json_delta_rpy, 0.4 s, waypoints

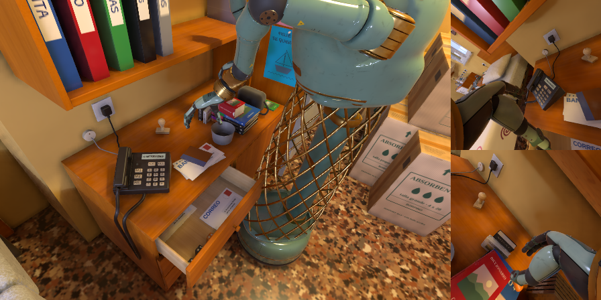R 250 -364 366, -2 4 -100, 78 -62 -4, 40, tips 13 14 104, 18 66 105, 3 69 105. L 396 27 439, 0 0 -100, -100 0 0, 81, tips 13 10 103, 18 -89 104, 3 -89 105. Camera 457 605 874, -17 -71 -68, -98 16 7

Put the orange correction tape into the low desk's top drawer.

{"right": {"position": {"x": -31.5, "y": -68.8, "z": -61.5}, "rotation": {"roll": -0.2, "pitch": 0.8, "yaw": -20.5}, "grip": 0.57, "thumb": {"thumb_x": -0.8, "thumb_y": -4.1, "thumb_z": -0.2}, "index": {"index_x": 0.0, "index_y": 2.4, "index_z": -0.3}, "middle": {"middle_x": 0.0, "middle_y": -0.7, "middle_z": -0.3}}, "left": {"position": {"x": -0.2, "y": -0.2, "z": 0.0}, "rotation": {"roll": 0.0, "pitch": -0.1, "yaw": 0.0}}}
